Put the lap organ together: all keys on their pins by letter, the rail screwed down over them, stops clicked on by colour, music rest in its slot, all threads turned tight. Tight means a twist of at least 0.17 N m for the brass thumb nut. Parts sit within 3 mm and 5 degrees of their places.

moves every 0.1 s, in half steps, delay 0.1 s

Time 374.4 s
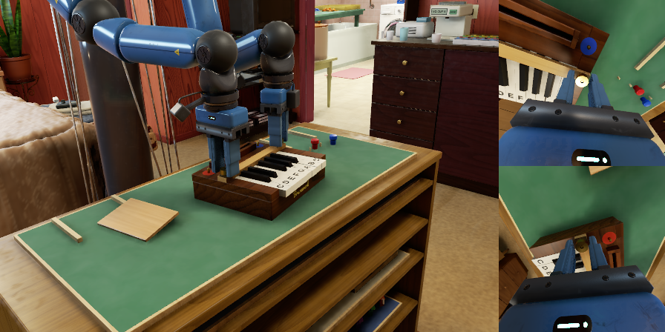C522 R483588448500600500417500556029e418516492 L513588490500600500530500595029e471544556

R501500502500388500500 L500498500500388500500
R501500502500388500500 L500500500500388500500
R500498500499396498472 L500500500500388500500
R500498500499436498500 L498500501500388500500
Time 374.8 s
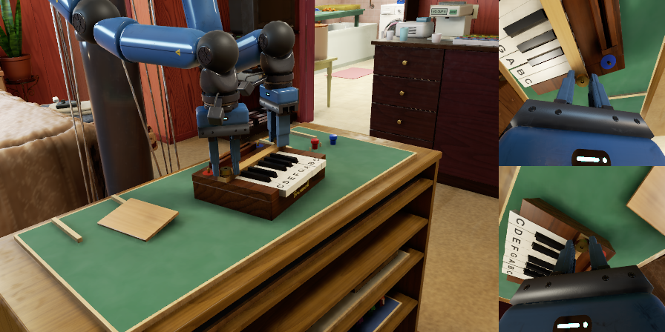C522 R484588448500600500403500476029e418516492 L513588490500600500448500586029e471544556

R498500501500478500500 L500498500500388500500
L500498500500388500500
L500500500500396500472
L500500500500436500500
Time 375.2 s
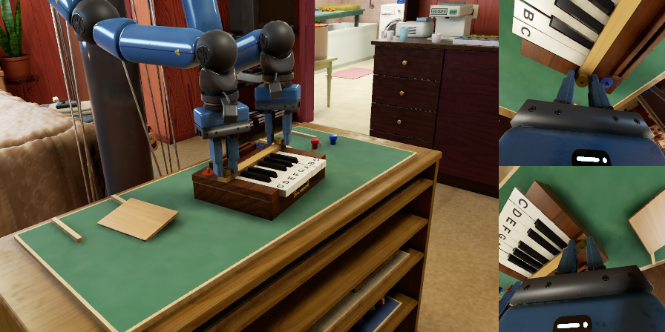C522 R484588448500600500409500458021e418516492 L513588490500600500402500518029e471544556

L500500500500478500500
hold
hold
hold
R500500500500550500500 L501500502500550500500
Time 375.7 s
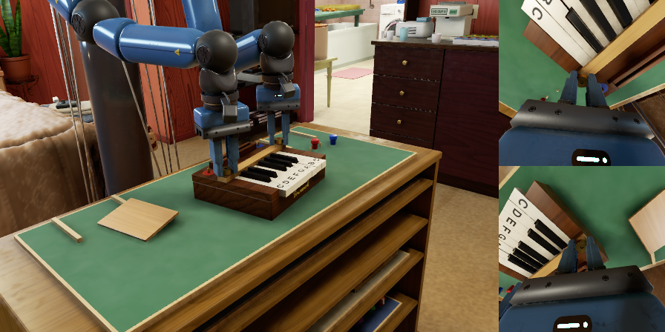C522 R484588448500600500409500458021e418516492 L512588490500600500400500500021e471544556

R500500500500600500500 L501500502500600500500
R500500500500616500500 L501500502500618500500
R500500500500618500500 L501500502500620500500
R500500500501618502500 L503500501500620500500
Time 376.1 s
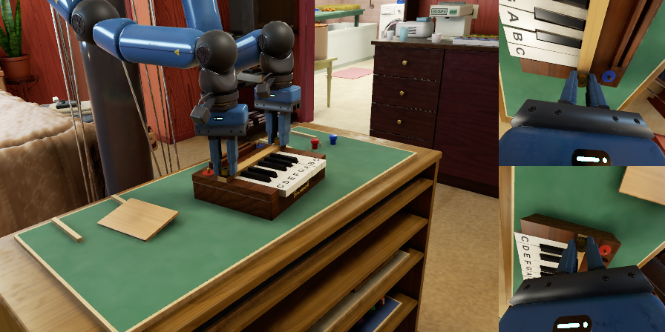C522 R484588448500600500404500526021e418516492 L512588490500600501423499564021e470544556

R500500500501618502500 L502500499500620500500
R500500500500618500500 L502500499498620501500
R500500500500610500500 L502500499498612501500
R500500500500570500500 L502500499499570498500
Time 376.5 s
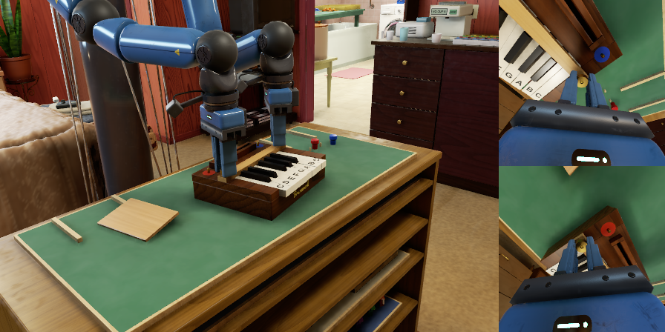C522 R484588448500600500459500591021e418516492 L512588490499600501501499600021e470544556

R500500500500526500500 L502500499499526498500
hold
hold
R500500500500548500500 L502500499500550500500
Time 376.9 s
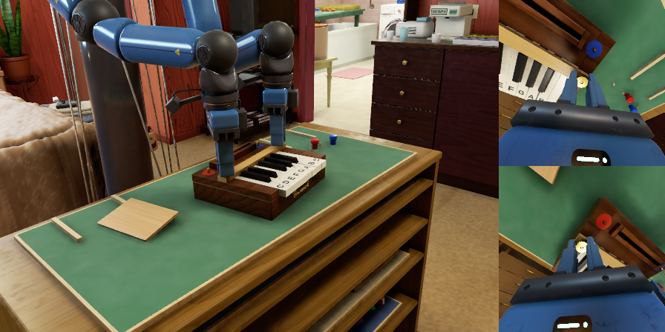C522 R484588448500600500479500598021e418516492 L512588490500600501522499598021e470544557

R500500500500598500500 L502500499500600500500
R500500500500616500500 L502500499499618498500
R501500502500618500500 L502500499497620499500
R501500502502620499500 L501500497500620500500
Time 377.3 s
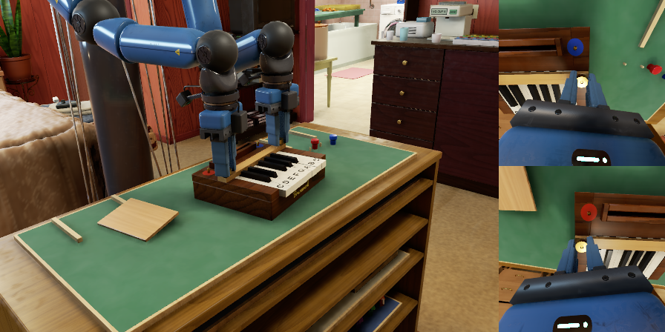C522 R484588448500600500547500588021e418516492 L512588490500600501579500561021e470544557

R500500500502620499500 L501500497500620500500
R500500500502618499500 L501500497498620501500
R501500502500610500500 L501500497498612501500
R501500502500570500500 L501500497499572498500
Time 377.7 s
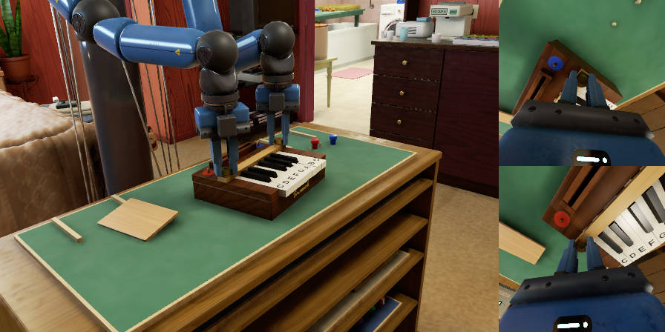C522 R484588448500600500598500520021e418516492 L512588490499600500598501478021e471544556

L500500500499528498500
hold
hold
L501500502500502500500
R500500500500502500511 L501500502500502500510
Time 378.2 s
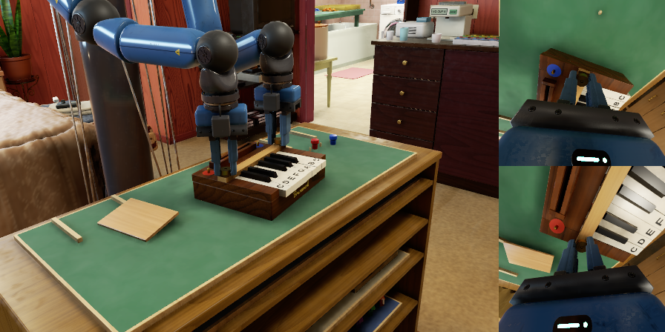C522 R484588448500600500600500500021e418516492 L512588490500600500591500458022e470544557

hold
hold
hold
hold
R500500500 L500500500
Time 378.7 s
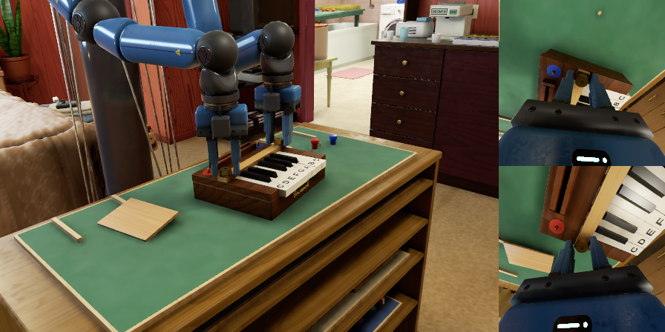C522 R484588448500600500600500499032e418516492 L513588490500600500591500458032e470544557

hold
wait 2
R500498500 L500498500
R500494500 L500494500
R500482500 L500482500
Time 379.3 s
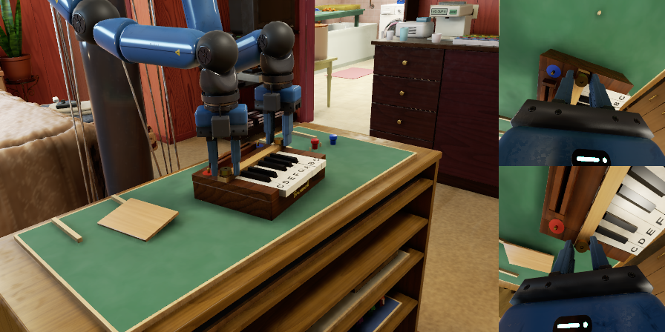C522 R484588448500600500600500499032e418516492 L513588490500600500590500457032e470544557

R498472501 L500470500
R494474500500502500500 L504472505500496500500
R482484496500506500540 L509482514500488500506
R455492486500514500540 L525492534500468500500
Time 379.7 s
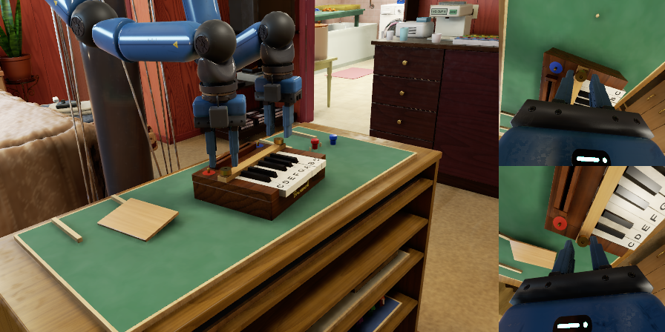C522 R482583448500600500600500498032e417517492 L513583491500600500591500460032e471544556

R424498478500524500540 L541498556500446500500
R394500470500532500540 L554500576500428500500
R375500466500538500540 L564500590500416500500
R368500464500540500500 L567506595500412500500
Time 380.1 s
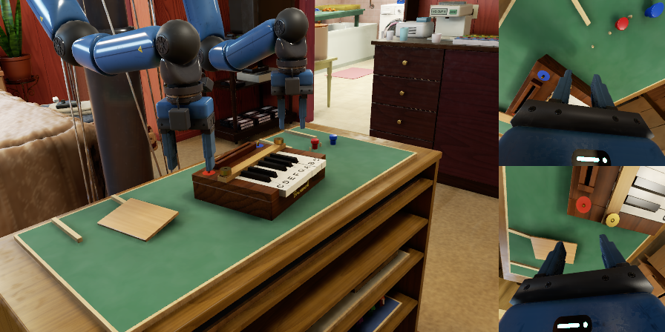C522 R464582442500600500598500478071e405527494 L523582504500600500600500503038e471545561

R372502462501540502500 L566518591502414499500
R386506466501536502500 L556540576502426499500
R407510471501530502500 L541556556500446500500
R440522481501518502500 L524550532500470500500
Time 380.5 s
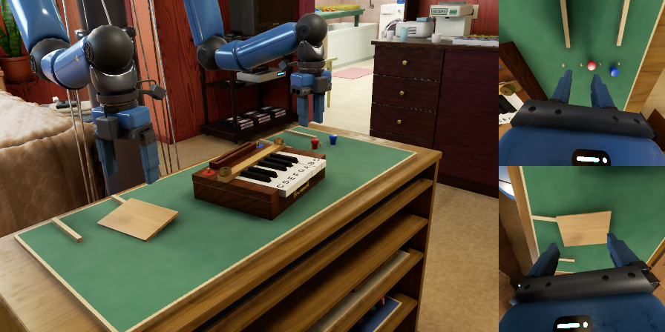C522 R438583435501600500588500452090e389536496 L536588522500600500581500558038e472546567

R469530490500508500500 L511532513502488499500
R489522498 L503516503
R497508499
L500500500500500500500
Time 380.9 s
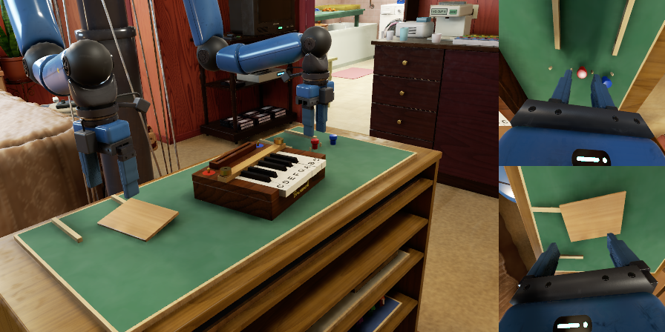C522 R432588433501600500585500447090e384538497 L538595525500600500575500566038e472546568

hold
hold
L500504500
L500510500
L498520501
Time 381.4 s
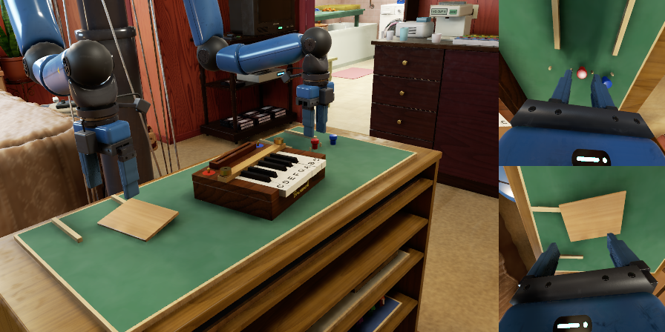C522 R432588433500600500585500447090e385538497 L538595525500600500575500566038e472546568

L499526503
L501524502
L500518500
L500508500
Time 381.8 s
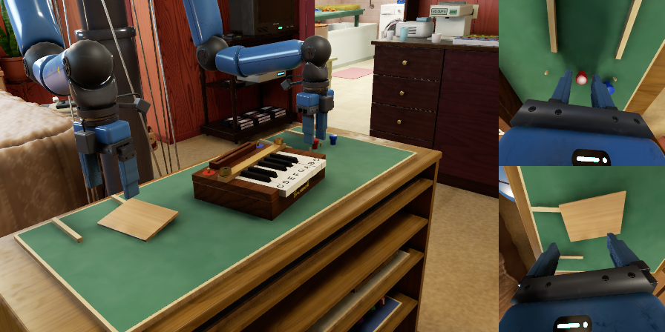C522 R432588433500600500585500447090e385538497 L538600525500600500575500566038e471546568

hold
hold
L500500500499500498462
hold
hold
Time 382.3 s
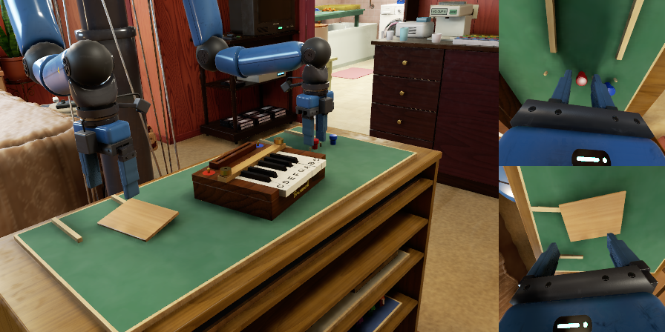C522 R432588433500600500585500447090e385538497 L538601525500600500575500566038e471546569

hold
hold
hold
hold
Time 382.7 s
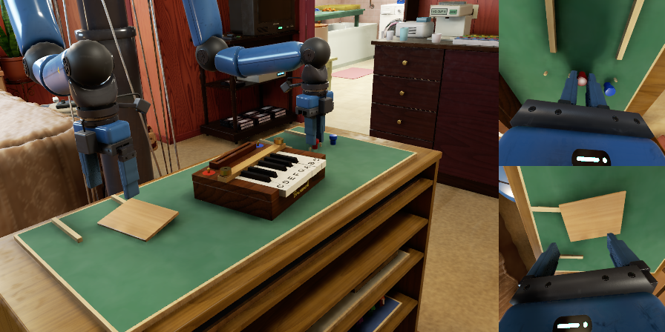C522 R432588433500600500585500447090e385538497 L538601525500600500575500566020e471546569

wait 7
L500492500
L500480500
L500458500
L497436499498498501500
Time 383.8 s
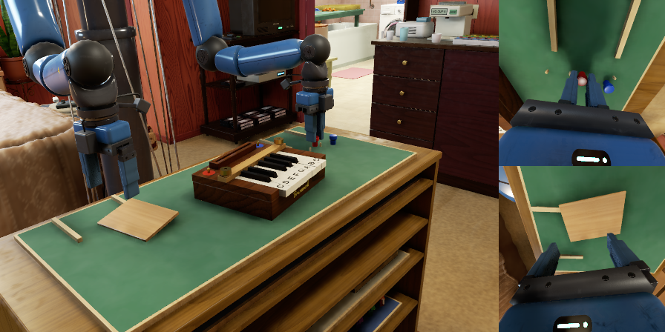C522 R432588433500600500585500447090e385538497 L538598525501600500575500566020e471546569

L489422487496490499500
L477422472495478498500
R500500500 L454436446493456498500
L431456425492434501500
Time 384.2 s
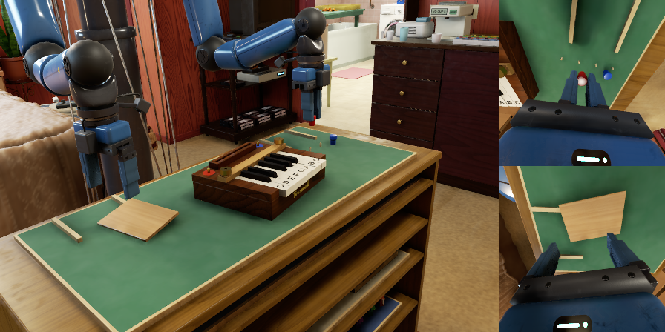C522 R432588433500600500585500447090e385538497 L535582521503600497566501575020e471546568

R500500500 L416478411492422503500
L410494407495418504500
L409500405496416506500
L411502404494416508500
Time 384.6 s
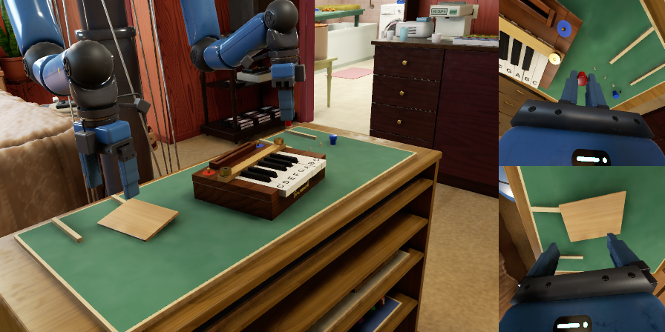C522 R432588433500600500585500447090e385538497 L516578501505600495513504599020e468546565

L411502404494416508500
L409502405496416508500
L408500401496414506500
L405500400496412506500
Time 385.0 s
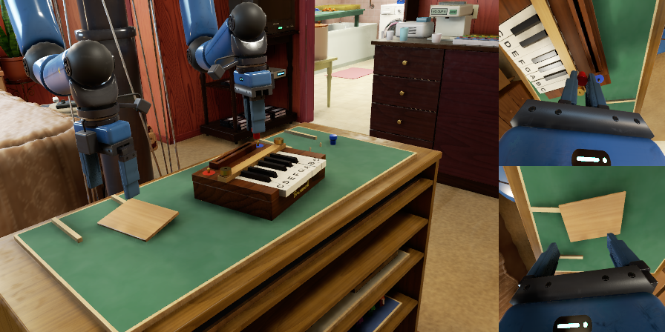C522 R432588433500600500585500447090e385538497 L497578481504600495452506587020e467545556

L409502405496416506500
L416502411496422506500
L436512433500440506500
L458526460507462508500
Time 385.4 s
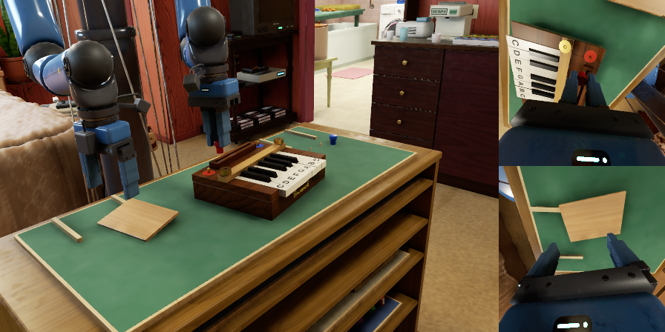C522 R432588433500600500585500447090e385538497 L478578461504600495411506544020e464540542

L479528482507482508500
L494518494504494505500
hold
hold
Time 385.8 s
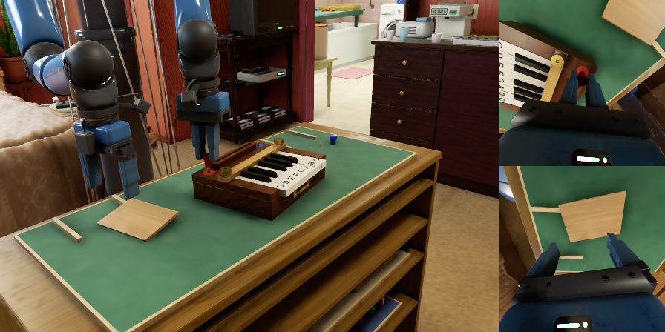C522 R432588433500600500585500447090e385538497 L474583457500600500406500533020e463537536

L499500503
hold
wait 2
L499500503
L499504503
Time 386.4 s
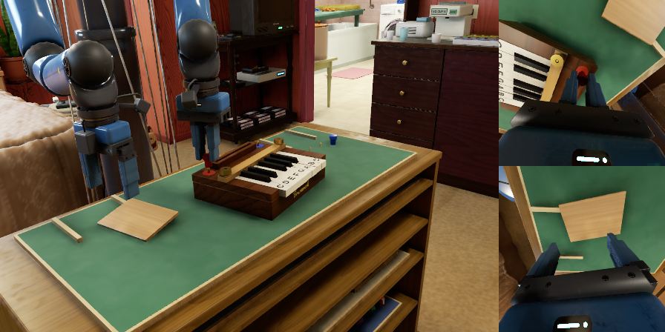C522 R432588433500600500585500447090e385538497 L474583457500600500406500533020e463537536

L499510503
L500514500
L500520500
L500522500
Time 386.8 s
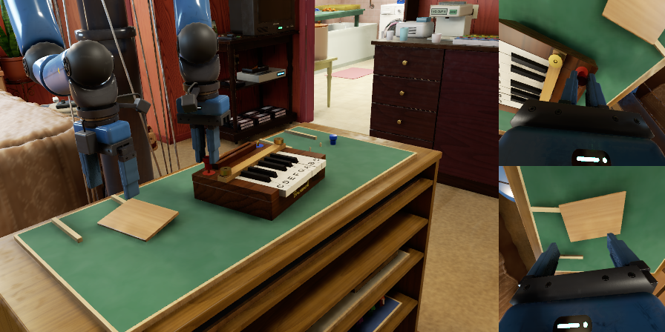C522 R432588433500600500585500447090e385538497 L474585458500600500406500533020e463538536

L500522500
L501524502
L501530502
L501532502
